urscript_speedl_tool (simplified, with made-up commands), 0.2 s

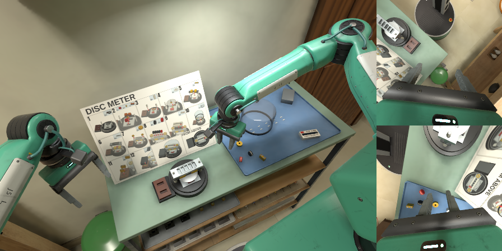R 88 679 480, 0 100 0, -82 0 57, 35. L -291 541 258, 25 95 -17, -57 0 -82, 88. Base. Camera 763, -5 76 64, 100 7 0

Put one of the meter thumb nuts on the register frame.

right: speedl(in_tool([-0.182, -0.073, 0.070, 0.00, 0.01, -0.62]), a=5)
right: rq_move(175)
left: speedl(in_tool([0.012, -0.059, 0.073, 0.12, 0.27, -0.40]), a=5)
left: rq_move(51)
set_base([0.000, 0.000, 0.00])
